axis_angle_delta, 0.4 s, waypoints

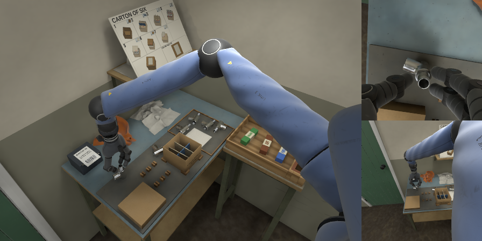R 867 6 100, 0 -1 -100, 36 -93 0, 26, tips 0 -25 177, 15 24 178, -15 23 178. Base. Camera 147 194 988, 60 -45 -67, -60 -80 0

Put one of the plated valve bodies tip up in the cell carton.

position: 0.0 0.0 0.1; rotation: -0.06 -0.47 -0.88 0.7; gripper: 1.2; thumb: 0.0 0.7 0.0; index: 0.0 -0.9 0.0; middle: 0.0 -0.7 0.0
base: 0.0 0.0 0.0
